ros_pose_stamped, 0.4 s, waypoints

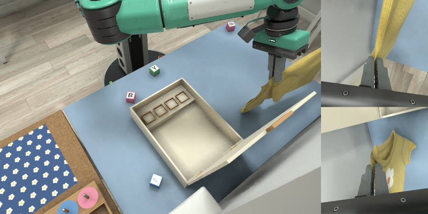R 744 -10 1032, 41 0 -91, -91 1 -41, 4. L 750 278 1031, 40 0 -91, -91 1 -40, 3. Camera 882 -466 1474, -43 30 -85, 56 83 1
right_pose: {position: {x: 0.7439, y: -0.0099, z: 1.0322}, orientation: {x: -0.686, y: 0.697, z: -0.147, w: 0.149}}
right_gripper: {position: 0.0037}
left_pose: {position: {x: 0.7501, y: 0.2783, z: 1.0313}, orientation: {x: -0.689, y: 0.695, z: -0.147, w: 0.145}}
left_gripper: {position: 0.0032}

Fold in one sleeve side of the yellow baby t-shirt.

right_pose: {position: {x: 0.7839, y: -0.0080, z: 1.0602}, orientation: {x: -0.683, y: 0.685, z: -0.176, w: 0.180}}
right_gripper: {position: 0.0031}
left_pose: {position: {x: 0.7873, y: 0.2797, z: 1.0593}, orientation: {x: -0.685, y: 0.684, z: -0.176, w: 0.178}}
left_gripper: {position: 0.0029}
